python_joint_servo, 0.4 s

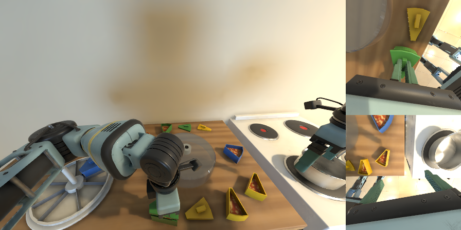R joints 149 62 -114 108 -72 94 15, 449 -351 198, 1 -1 -100, 45 -89 1, 110. L joints 105 24 -81 127 88 -98 32, 329 54 80, 0 -1 -100, -94 -33 0, 11. Torso joints 442. Base. Camera 182 14 477, 84 13 -53, 15 -99 0
right.servo_j([2.602, 1.088, -1.985, 1.878, -1.263, 1.643, 0.271])
right.gripper.move(0.110)
left.servo_j([1.836, 0.412, -1.416, 2.221, 1.534, -1.719, 0.564])
left.gripper.move(0.011)
torso.move(0.442)
base.move(0.000, 0.000, 0.000)

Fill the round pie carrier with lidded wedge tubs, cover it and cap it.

left.servo_j([1.801, 0.417, -1.450, 2.227, 1.483, -1.700, 0.563])
left.gripper.move(0.000)
